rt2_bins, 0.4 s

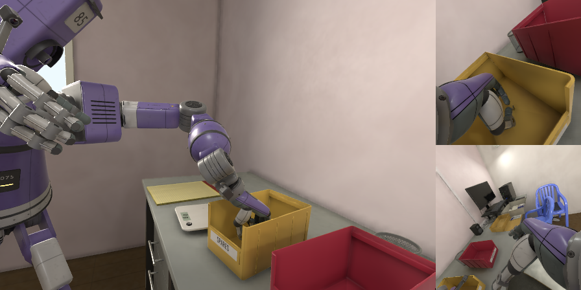R 468 5 332, 37 73 -57, 87 -49 -5, 96, tips 15 -12 123, 21 106 124, 4 106 125, -13 107 122. L 571 367 34, 0 0 -100, -61 -79 0, 2, tips 17 -33 106, 19 -55 108, 6 -44 69, -10 -41 62. Camera 803 -124 352, -59 80 -14, 80 60 5

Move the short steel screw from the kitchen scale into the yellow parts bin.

0 128 128 128 128 128 128 0 128 128 128 128 128 128 128 128 128 128 128 128 122 125 181 140 119 128 190 127 137 128 126 117 128 128 128 131 128 128 130
